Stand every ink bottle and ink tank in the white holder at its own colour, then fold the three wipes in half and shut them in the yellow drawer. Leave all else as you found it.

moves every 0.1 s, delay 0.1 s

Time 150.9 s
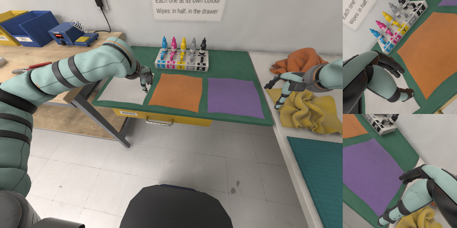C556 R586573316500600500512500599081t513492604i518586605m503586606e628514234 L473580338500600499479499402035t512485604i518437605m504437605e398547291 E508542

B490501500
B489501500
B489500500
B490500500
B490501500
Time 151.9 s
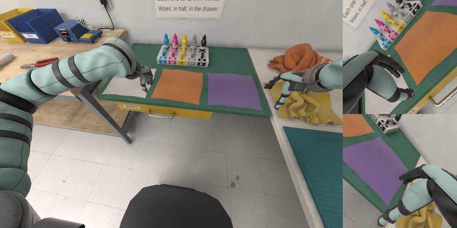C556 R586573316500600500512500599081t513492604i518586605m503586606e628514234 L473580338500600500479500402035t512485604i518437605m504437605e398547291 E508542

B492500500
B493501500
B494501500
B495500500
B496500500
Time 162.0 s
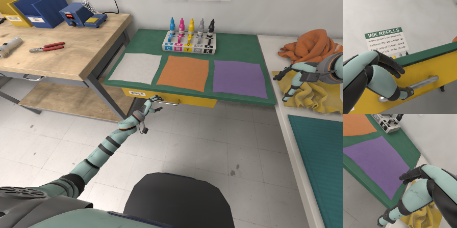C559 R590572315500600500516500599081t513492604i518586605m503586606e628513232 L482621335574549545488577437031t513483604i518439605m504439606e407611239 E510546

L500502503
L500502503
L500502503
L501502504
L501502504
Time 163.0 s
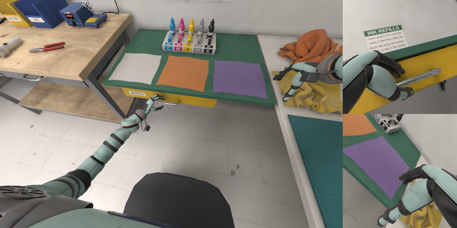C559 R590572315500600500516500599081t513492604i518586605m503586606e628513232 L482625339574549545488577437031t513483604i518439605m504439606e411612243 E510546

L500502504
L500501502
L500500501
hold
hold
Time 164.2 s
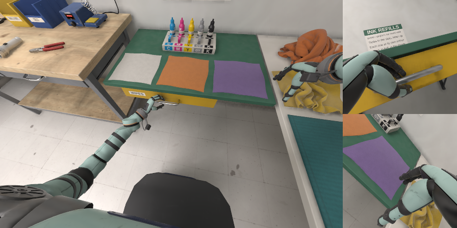C559 R590572315500600500516500599081t513492604i518586605m503586605e628513232 L483627341574549546488577437018t513476605i518446606m504446605e412612244 E510546

Lt500496500i500506500m500505500
Lt500496500i500506500m500506500
Lt500495500i500506500m500506500
Lt500495500i500501500m500506500
Lt500494498i500506498m500502499
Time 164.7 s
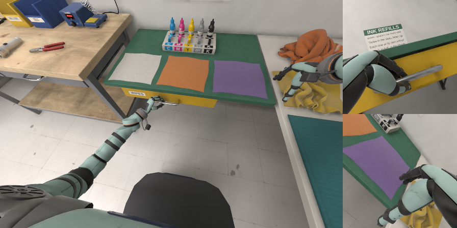C559 R590572315500600500516500599081t513492604i518586605m503586606e628513232 L483627341574549546488577437006t513472605i518452606m504455606e412612244 E510546

Lt502482492i499514493m500504496
Lt504471485i498522489m500507494
Lt505466480i498525486m500509494
Lt505467480i498526485
L499495498501501499500t505469481i498526485m501505498
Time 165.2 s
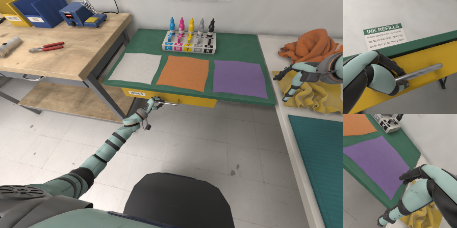C560 R590572315500600500516500599081t513492604i518586605m503586605e628512231 L483628341574550546488576436000t512466603i518454605m503463600e413612244 E510546

Li498526485
Lt506470482
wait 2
L498494496
L498495494
L498496493
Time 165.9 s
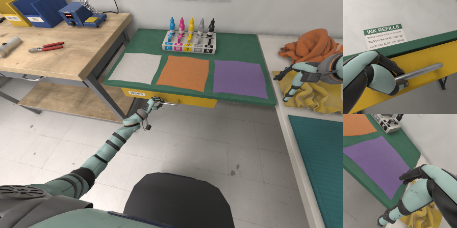C560 R590572314500600500516500599081t513492604i518586605m503586606e628512230 L483628341574549546488577437000t513465602i517456605m504464601e413613243 E510546

L497496491
L497496490
L497496489t505472483i498527484
L497495489
L497495490t505471483i498528484m501505498
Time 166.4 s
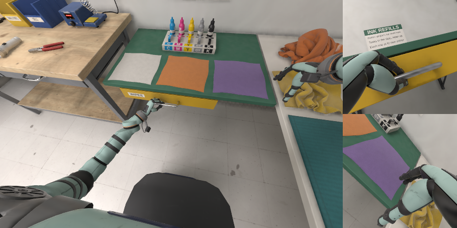C560 R590572314500600500516500599081t513492604i518586605m503586606e628512230 L482628338574549546488577437000t513464602i517455605m504464601e413613241 E510546

L497495491e499501494
L497495491
L498495492t505470482
L498495493
L498495494
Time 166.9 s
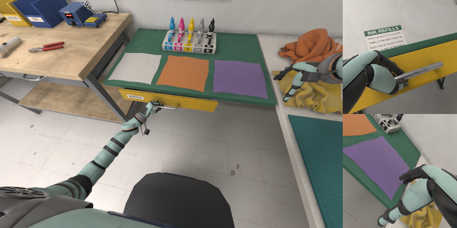C560 R590572315500600500516500599081t513492604i518586605m503586606e628513231 L482628335574549546488577437000t513464602i517458605m503465601e413613238 E510546

hold
hold
hold
L498495494
L497495490
L496495487
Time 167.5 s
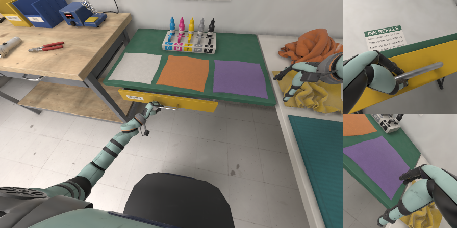C560 R590572315500600500516500599081t513492604i518586605m503586605e628512231 L481628334574549545488577437000t513464602i517458605m503465601e412613236 E510546

L496495485
L496495483
L495495482
L495495482
L496495482
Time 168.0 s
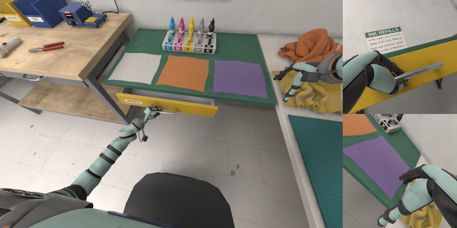C560 R590572315500600500516500599081t513492604i518586605m503586606e628512231 L480628326574549546488577437000t513464602i517458605m503465601e410613229 E510546

L495495482
L495495482
L495495483
L495496482
L495495482
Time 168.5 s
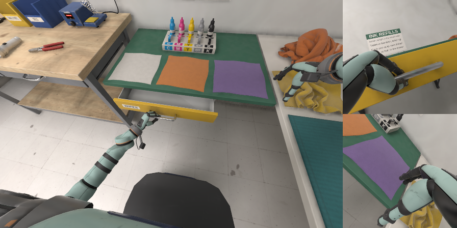C560 R590572315500600500516500599081t513492604i518586605m503586606e628512231 L478628318574549546488577437000t513464602i517458605m503465601e409612221 E510546

L495495482i497526484m501504497
L495495483
L495495482
L495496483
L496496483
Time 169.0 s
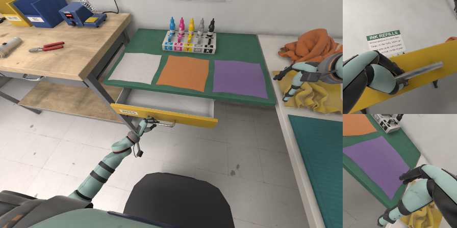C560 R590572315500600500516500599081t513492604i518586605m503586606e628513231 L477628309574549546488577437000t513464602i518458605m504465601e408610212 E510546

L496495484
L496495486
L496496488
L497496489
hold
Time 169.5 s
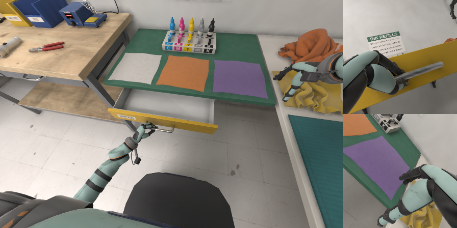C560 R590572315500600500516500599081t513492604i518586605m503586606e628513231 L476628303575549546488577437000t513464603i518458605m504465601e408608206 E510546

hold
L498495498
hold
hold
L498496496
L497496493
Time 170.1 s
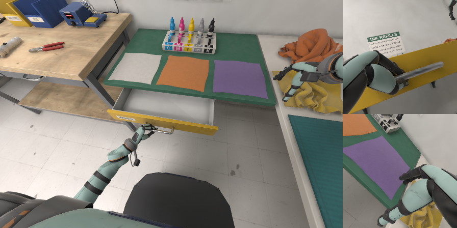C560 R590572315500600500516500599081t513492604i518586605m503586605e628513231 L475628301575549545488577437000t513464603i518458605m504465601e408607204 E510546

L497495492
L497495492
L497496492
L497496492
L497495492
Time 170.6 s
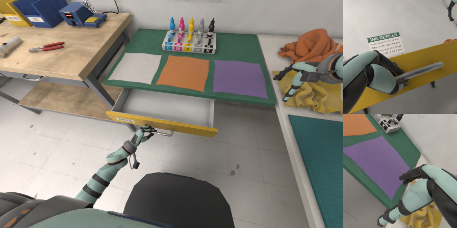C560 R590572315500600500516500599081t513492604i518586605m503586606e628513231 L475628298575549546488577437000t513464602i518458605m504465601e408606202 E510546

L497495493
L497496493t506470482i497527483
L497496492
L497495492
L497495492
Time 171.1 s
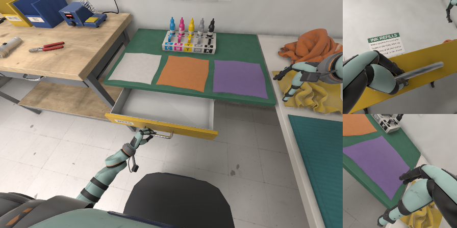C560 R590572315500600500516500599081t513492604i518586605m503586606e628513231 L474628295575549545488577437000t513464603i518458605m504465601e408605199 E510546

L497496492
L497496492
L497496492e501497494
L497496493
L497496493
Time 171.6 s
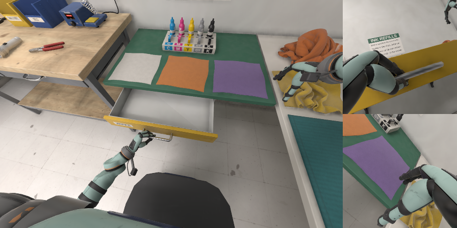C559 R590572315500600500516500599081t513492604i518586605m503586606e628513231 L473628292575549546488577437000t513465603i518458605m504465601e409604196 E510546

L497496492
L497496492
L497496492
L497496492
L497496492
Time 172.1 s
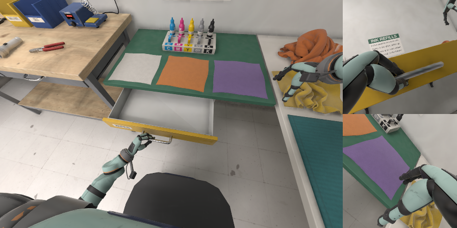C559 R590572315500600500516500599081t513492604i518586605m503586605e628513232 L473628289575549545488577437000t513465603i518458605m504465601e409603193 E510546

L497496493
L497496493
L497496492
L497496492500500500500
L497496492
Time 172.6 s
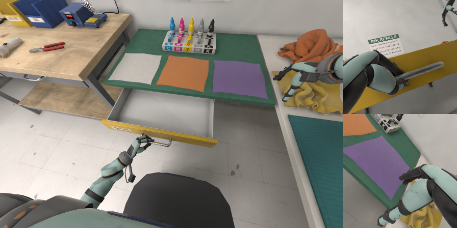C559 R590572315500600500516500599081t513492604i518586605m503586606e628513232 L472628286575549546488577437000t513465603i518458605m504465601e409601190 E510546

L497496492
L497496492
L497496492
L497496493
L497496493
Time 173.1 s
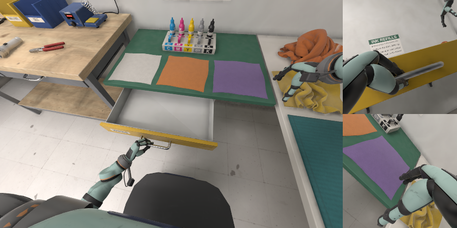C559 R590572315500600500516500599081t513492604i518586605m503586606e628513232 L472628283574549546488577437000t513464603i518458605m504465601e410599187 E510546

L497496492
L497496492
L497496492
L497496492
L497496493
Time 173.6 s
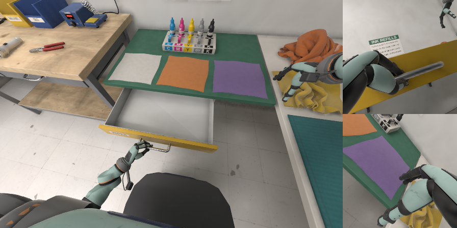C559 R590572315500600500516500599081t513492604i518586605m503586606e628513232 L471628280574549546488577437000t513464603i518458605m504465601e410598185 E510546

L497496493
L497496492
L497496492
L497496492
L497496492
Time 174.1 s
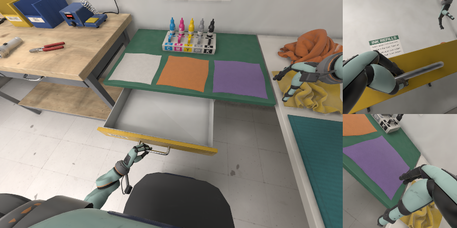C559 R590572315500600500516500599081t513492604i518586605m503586606e628513232 L470628277574549546488577437000t513465603i518458605m504465601e410596182 E510546

L497496492
L497496493
L497496493
L497496492t506470483i497527482
L497496492
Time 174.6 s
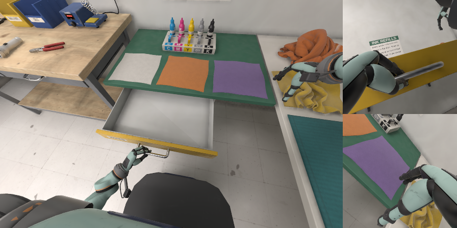C559 R590572315500600500516500599081t513492604i518586605m503586606e628513232 L470628274574549546488577437000t513465603i518458605m504465601e411594180 E510546

L497496493
L498496495
hold
hold
L500499499
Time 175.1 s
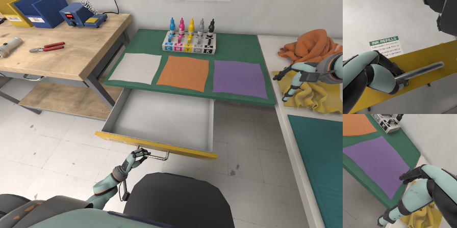C559 R590572315500600500516500599081t513492604i518586605m503586606e628513232 L470628272574549546488577437000t513465603i518459605m504466601e411593178 E510546

hold
L499498499
Li497527482
Lt505475486i497524485
Lt502489495i499511495m500501499
Lt500501500i500499500m500499500
Lt500502500i501498500m500498500
Lt500502500i501498500m500498500
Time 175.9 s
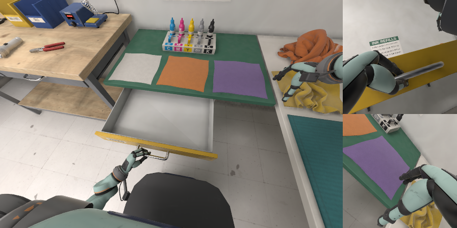C559 R590572315500600500516500599081t513492604i518586605m503586606e628513232 L470628273575549546489577437000t513465603i517458605m504465601e411593179 E510546

Lt500502499i501498499m500497500
Lt499505500i500495500m499494501
Lt499512501i500488500m499485503
Lt499516502i500484501m499483504
Lt500512501m500484503
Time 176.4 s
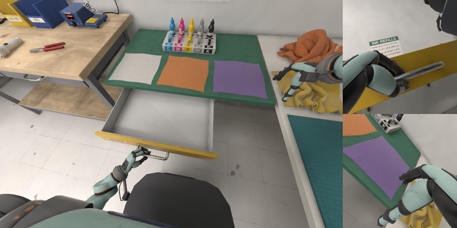C559 R590572315500600500516500599081t513492604i518586605m503586606e628513232 L470628273575549545488577437003t513471603i518452605m503458602e411593179 E510546

Lm501487502
hold
Lm500491502
Lm500491502
Lm500491502
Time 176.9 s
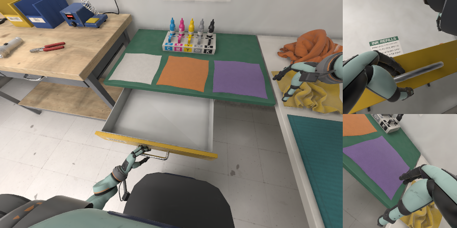C559 R590572315500600500516500599081t513492604i518586605m503586606e628513233 L470628273574549546488577437029t513483604i518439605m504443604e411593179 E510546

Lm500491501
hold
Lm499493501
hold
hold
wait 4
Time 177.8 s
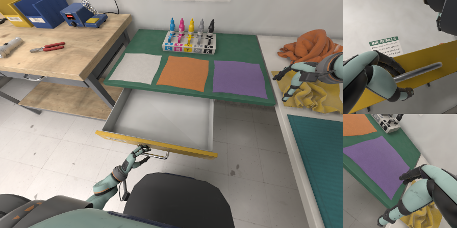C559 R590572315500600500516500599081t513492604i518586605m503586606e628513233 L470628273574549546488577437032t513483604i518439605m504438605e411593179 E510546

L499498499m499496501
L497491493
L493483485
L482476488m500502500
L472471498m501504499
L466471505
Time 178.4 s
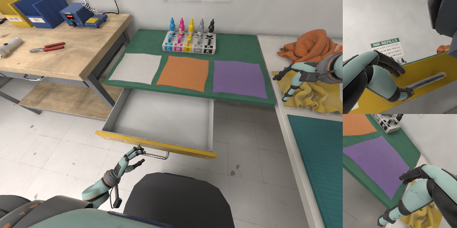C559 R590572315500600500516500599081t513492604i518586605m503586606e628513232 L464620268574549545488577437033t513483604i518439605m503435606e408586174 E510546

L463474509
L470473513
L481471517500499501500m500501500
L491479513
L497491505
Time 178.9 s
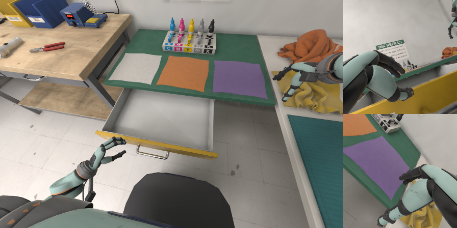C559 R590572315500600500516500599081t513492604i518586605m503586606e628513232 L449606275574550545487576436032t513483604i518439605m504438605e396576176 E510546

hold
hold
hold
hold
hold
L499500499
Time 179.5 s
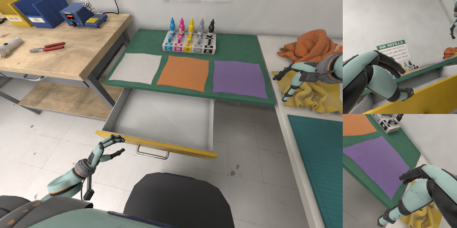C559 R590572315500600500516500599081t513492604i518586605m503586606e628513232 L449605276574550545487576436032t513483604i518439605m504439605e395576177 E510546

hold
hold
R495499505t500503500i500499500m500499500 L503496510500500501500t500502501i500497500m500498500
R489500512t500508500i500493500m500493500 L507492522499500502500t500508501i500492500m500492500
R485502518t499513500i500488500m500489500 L510490532498499502500i500492500m500492500
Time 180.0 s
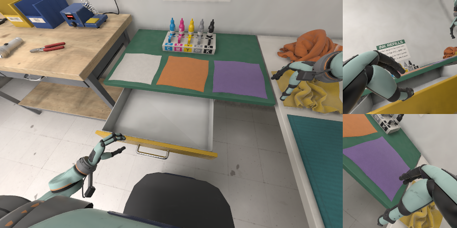C559 R588572317500600500516500599079t513494604i518585605m503586605e627513234 L450604279573551545487576436034t513484604i518438606m504438605e394577179 E510546

R482503521t499512500i500488500m500489500 L513488538497499503500t500506500
R481503521t500504500i500494500 L514487540496499505500
R481503521t500506500i500497500m500498500 L515486540496498506500
R481504521t500503500m500498500 L515487540495498507500
R481504521t500502500m500499500 L516487540494498508500
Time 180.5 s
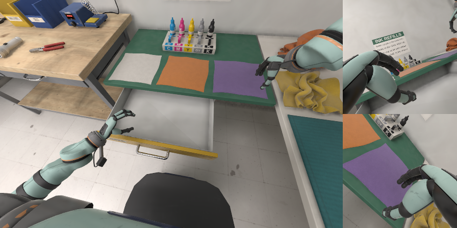C559 R578575329501600499516500599055t513506605i518573605m503574606e622512248 L457599300568560542482570431048t512491605i518431605m504430605e380581205 E510546

R482505520t500506500i500496500m500497500 L517487539493498510500e481469585
R482506520t500501500i500498500 L517486538492497512500
R482506521t500503500m500499500 L516487537491497514500
R482505520t500499500i500499500m500498500 L514488534490497514500
R482506519t500499500 L513488533490497514500
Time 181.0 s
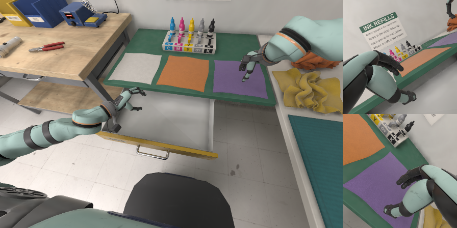C560 R568579341501600499516501599049t513510605i518570605m503572606e613513262 L465594321551579534472553420048t512491605i518431605m504430605e371564249 E510546

R482507519 L513489532490497514500
R481507520 L515490532490497514500
R481506520 L516490533490498514500
R482507520 L518491536491498513500
R482507519 L520492538492498512500
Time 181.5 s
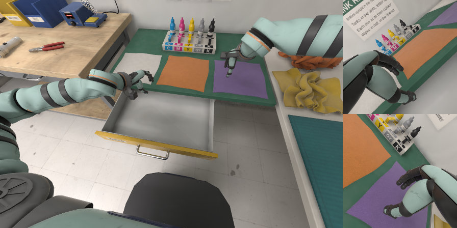C560 R557583352500600499516501599048t513509605i518570605m503570606e602517274 L472590340527595519466527410048t512491605i518431605m504430605e383553277 E510546

R481507519 L520495539493498511500
R481508519 L520497540494498509500
R482509518 L520500540494499507500
R482510518 L520502540495499507500
R482511518 L520505539496498506500
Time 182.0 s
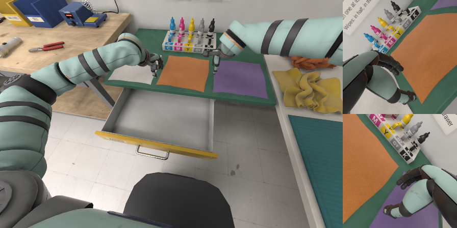C560 R546589363500600499516501599048t513509605i518570605m503570606e589523283 L481590362508600505465507407048t512491605i518431605m504430605e404552297 E510546

R483513517 L519508538497498505500
R485516515 L517512538499499504500
R487517513 L516515535500499502500
R491514509 L511516523
R495510504 L505514511501499500500
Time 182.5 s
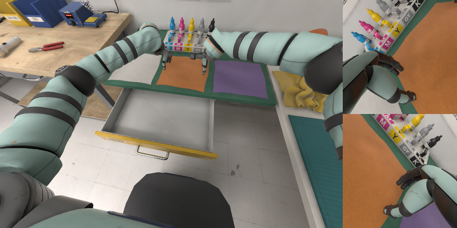C560 R537598372500600499516501599048t513509605i518570605m503570606e575532288 L490597383499600499466499406048t512491605i518431605m504430605e429553306 E510546

R498504500 L501508503
L500502500
hold
hold
hold
hold
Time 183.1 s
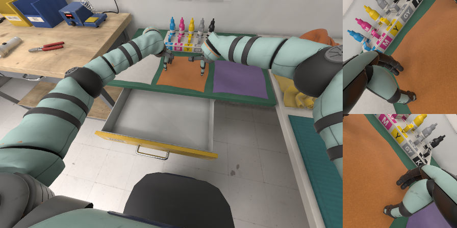C560 R537600374500600500516500599048t513509605i518570605m503570606e572535289 L491601385500600500467500406048t512491605i518431605m504430605e434555307 E510546

hold
L501497497
hold
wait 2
R500501498 L500500499
R500505498 L500505498
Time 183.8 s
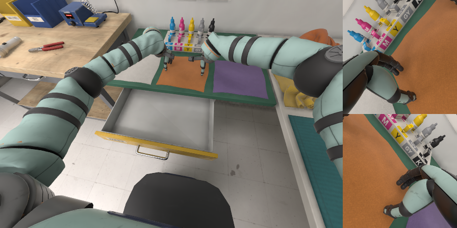C560 R537600374500600500516500599048t513509605i518570605m503570606e572535289 L491600385500600500467500406048t512491605i518431605m504430605e434555307 E510546

R500507498 L500507498
R500506498 L500507499
R501505498 L500506499
R501504498 L500504498
R500503499
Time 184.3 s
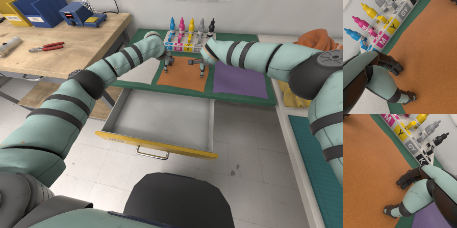C560 R537604374500600500516500599048t513509605i518570605m503570605e572538290 L491604385500600500467500406048t512491605i518431605m504431605e435557307 E510546

R500502499m500499500
R501501499t500499500
L500502499t501501500
Li499500500
hold
Ri500501500 Lt501501500
Lm500500501
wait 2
Rt500505500i500495500m500495500 Lt501495500i500505500m500505500
L500501498
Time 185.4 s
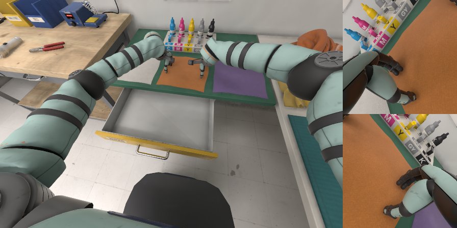C559 R537604374500600500516500599048t513509604i518569605m504570605e572538290 L491604386500600501467500406048t512491604i517430605m503430605e435557307 E510546

hold
Rt500505500i500495500m500495500 Lt500495500i501505500m500501500
R500500498i500495500m500495500 Li501505500
Ri500495500m500495500 Lt500495500i500505500
Rt500504500i500494500m500495500 Li500506500
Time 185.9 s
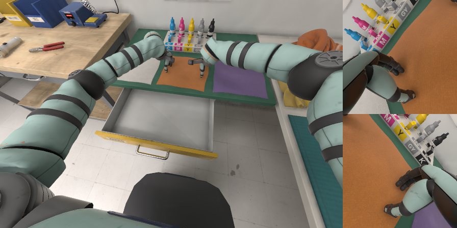C560 R537604374500600500516500599041t513512605i518565606m504565605e572538290 L491604385500600501467500406042t512488605i518435606m503431605e435557307 E510546

R500501498t500505500m500495500 Lt500495500
Ri500494500m500495500 L499502498i500502500
Rt500505500i500498500m500495500 Lt500495500
Rt500505500m500495500
Rt500505500m500494500 Lt500495500
Rt500506499i500499499m500499499 L500501499
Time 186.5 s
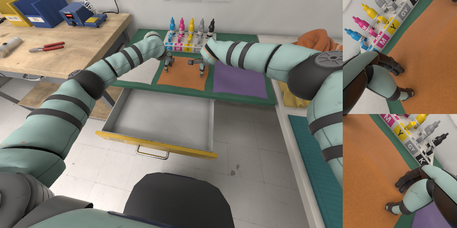C559 R537604374500600500516499599034t513516605i518563606m504560606e572538290 L491604385500600500467500406039t513484605i518435606m503431605e435557307 E510546

Rt500506499 Lt500494499
Rm500499499 L500502499
R501500498t500505500m500499500 Lt500494499
Lt500496500m500499500
R501501499 L499501498
